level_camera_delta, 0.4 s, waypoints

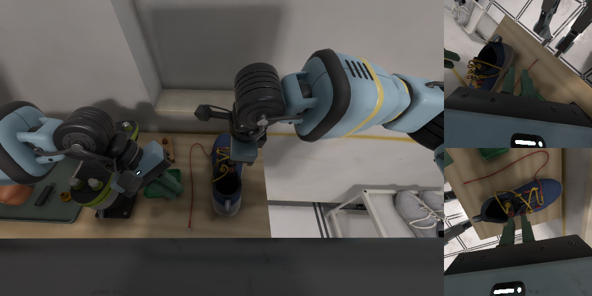R 31 375 250, -11 98 16, 5 -16 99, 14. L -110 400 167, 54 83 -14, -79 43 -44, 14. Base. Head 0 54. Camera 1350, 0 81 59, 100 0 0

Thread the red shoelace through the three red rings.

R542516517530507536500 L507528487535540520500 B500500500
